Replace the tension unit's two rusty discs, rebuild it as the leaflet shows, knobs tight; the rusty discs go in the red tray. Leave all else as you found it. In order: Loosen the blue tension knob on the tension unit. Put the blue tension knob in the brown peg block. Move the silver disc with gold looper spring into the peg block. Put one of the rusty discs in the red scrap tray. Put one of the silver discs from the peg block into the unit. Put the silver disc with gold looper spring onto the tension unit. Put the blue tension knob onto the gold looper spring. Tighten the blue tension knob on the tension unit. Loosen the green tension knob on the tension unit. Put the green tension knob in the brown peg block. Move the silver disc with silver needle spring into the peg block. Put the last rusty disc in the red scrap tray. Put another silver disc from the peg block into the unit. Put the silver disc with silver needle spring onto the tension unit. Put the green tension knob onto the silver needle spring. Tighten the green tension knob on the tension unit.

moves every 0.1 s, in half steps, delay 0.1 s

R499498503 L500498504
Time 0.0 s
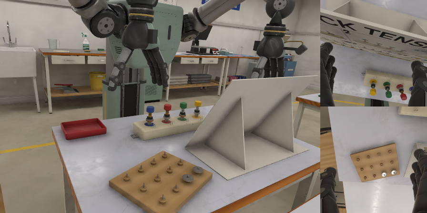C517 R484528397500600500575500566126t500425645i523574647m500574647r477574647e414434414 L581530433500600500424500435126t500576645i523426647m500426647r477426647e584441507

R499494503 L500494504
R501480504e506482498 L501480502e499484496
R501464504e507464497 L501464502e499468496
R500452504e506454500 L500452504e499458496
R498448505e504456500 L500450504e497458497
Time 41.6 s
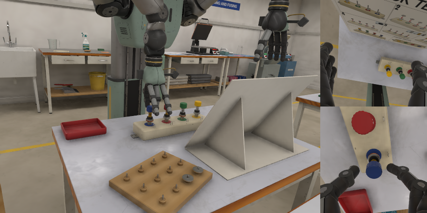C517 R491560447500600500543500410045t500467645i523604628m500530647r477604628e445434425 L590509454500600500424500436126t500576645i523426647m500426647r477426647e581423529

hold
Rt500501500
R498498501500514500500e486516492
R497498499502556499500e457554478
R497500499502592499500e443586471
R495500498500606500500e453582478
R496498500500608500500
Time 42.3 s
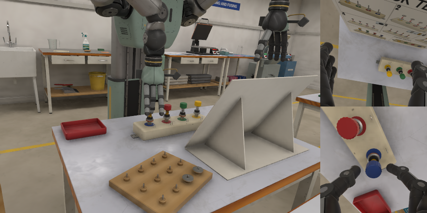C517 R491560447500600500516500401044t500468645i523604628m500530647r477604628e437444421 L590509454500600500424500436126t500576645i523426647m500426647r477426647e581423529

R497498503500606500500
R500498504501606502500
R500498504501608502500
R500498504500606500500e502506499
R497498503500606500500
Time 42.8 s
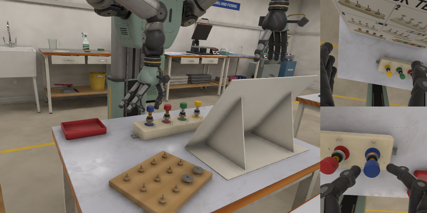C517 R490560446500600501418500443044t500468645i523604628m500530647r477604628e432452419 L590509454500600500424500436126t500576645i523426647m500426647r477426647e581423529

R497498503500608500500
R500500504501606502500e504508499
R500500506501606502500
R502498506500606500500
R501498504500608500500e502506499
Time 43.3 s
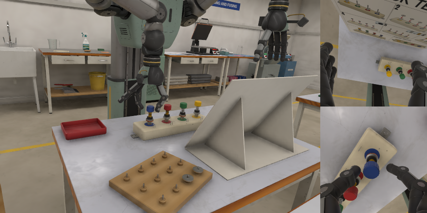C517 R490560447500600500408500539044t500468645i523604628m500530647r477604628e431454419 L590509454500600500424500436126t500576645i523426647m500426647r477426647e581423529

R499498503501608502500
R500498504501606502500
R501498504500606500500e502506499
R503498503500606500500
R501498504500608500500
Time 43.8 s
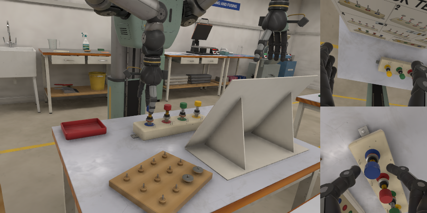C517 R490560447500600500485500599044t500468645i523604628m500530647r477604628e431456419 L590509454500600500424500436126t500576645i523426647m500426647r477426647e581423529

R501498504501608502500e506506498
R501498502501608502500
R501498502500608500500
R501500502500606500500e500506500
R501498502500608500500
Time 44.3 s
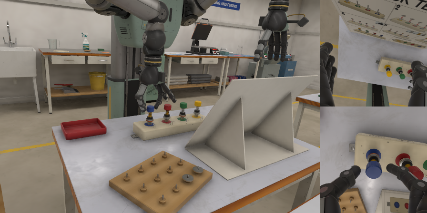C517 R491560447500600500576500564044t500468645i523604628m500530647r477604628e431458419 L590509454500600501424500436126t500576645i523426647m500426647r477426647e581423529

R501498502500606500500
R501498502500606500500e502506499
R503498501500608500500
R500498500500608500500
R498498501500606500500e500504500
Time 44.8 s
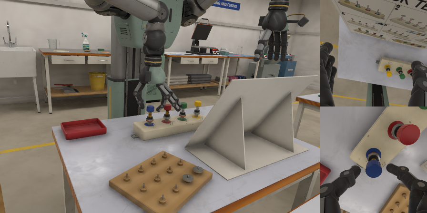C517 R491560447500600500595500468044t500468645i523604628m500530647r477604628e431460418 L590509454500600500424500436126t500576645i523426647m500426647r477426647e581423529

R500498500500590500500
R501498502500550500500
hold
hold
Rt500505500m500495500
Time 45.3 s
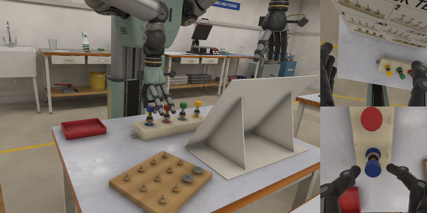C517 R491560446500600500559500419044t500468645i523604628m500530647r477604628e430461418 L590509454500600500424500436126t500576645i523426647m500426647r477426647e581423529

Rt500514500m500488500
Rt500513500m500488500
hold
Rt500507500m500495500
Rt500510498m500492499
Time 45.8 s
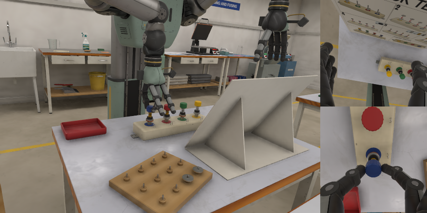C517 R491560446500600500559500419024t500478646i523604628m500520647r477604628e430461418 L590509454500600500424500436126t500576645i523426647m500426647r477426647e581423529

Rt500513497m500489498
Rt500516495m500486496
Rt500517494m500483494
Rt500519492m500482493
Rt500520491
hold
R502498499500494500500
R503498501500456500500
R504498500499414498500
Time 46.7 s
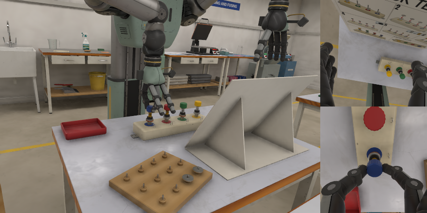C517 R491560447500600500561500420022t500481645i523604628m500521648r477604628e430461418 L590509454500600500424500436126t500576645i523426647m500426647r477426647e581423529

R503498501499396498500e507488502
R503498503500392500500
R504498505500392500500
R505498507499392498500
R503498507499392498500e507492502
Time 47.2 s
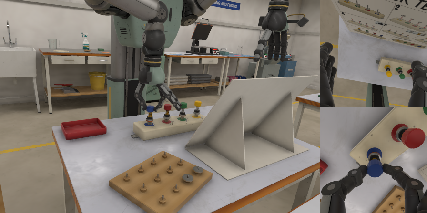C517 R491560446500600500600500500022t500482645i523604628m500521648r477604628e430459418 L590509454500600501424501436126t500576645i523426647m500426647r477426647e581423529

R501498508500392500500e509492501
R501498508500390500500e511492502
R500498511500390500500
R498498511500392500500
R497498510500392500500
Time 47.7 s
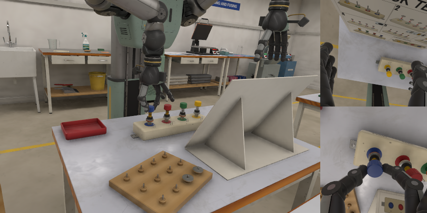C517 R491560446500600500553500585022t500482645i523604628m500521648r477604628e431457419 L590509454500600501424500436126t500576645i523426647m500426647r477426647e581423529

R495498510498392501500e509490501
R495498510498390501500e509488501
R493498509501390502500e504492500
R492498507501392502500e504494500
R492500507498390501500e506492500
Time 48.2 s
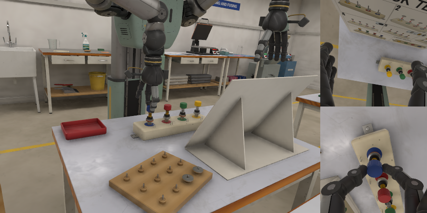C517 R491560446501600500456500590022t500481645i523604628m500521648r477604628e431455419 L590509454500600500424500436126t500576645i523426647m500426647r477426647e581423529

R491500505498390501500e502492499
R491498504498390501500e503494501
R491498504498392501500e503494501
R490500502500390500500e503492503
R492500501501390502500
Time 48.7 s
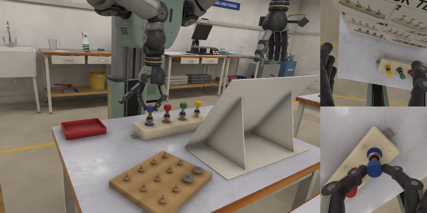C517 R491560447501600500400501509022t500481645i523604628m500520648r477604628e432453419 L590509454500600500424500436126t500576645i523426647m500426647r477426647e581423529

R491500499498392501500t500501500m500495499e497506499
R493500498498392501500t500503499m500491498e494516496
R495500498498390501500t500505499m500488497
R497500499500392500500t500509497m500486495
R500500500500390500500t500513496m500485495
